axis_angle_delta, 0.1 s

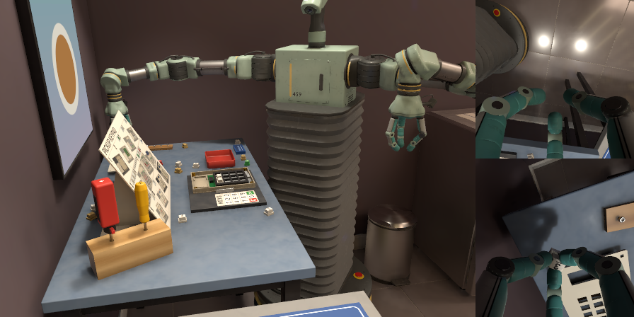R 347 -765 941, 0 0 -100, 15 99 0, 11, tips 0 -12 145, 13 7 145, -12 6 146. L 341 380 1050, 0 0 -100, 17 99 0, 25, tips 0 20 147, 18 -10 147, -18 -10 147. Base. Camera 1540 538 1446, -80 -48 -35, -50 86 -4

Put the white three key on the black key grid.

right position: 0.0 -0.1 0.0; rotation: -0.89 0.45 -0.07 0.1; gripper: 0.0; thumb: 0.0 1.0 -0.5; index: -1.7 -0.7 -1.0; middle: 1.8 -0.9 -1.1
left position: 0.0 0.0 0.0; rotation: -0.89 0.45 0.02 0.1; gripper: 2.5; thumb: 0.0 0.0 0.0; index: 0.0 0.0 0.0; middle: 0.1 0.0 0.0
base: 0.8 1.7 -1.5
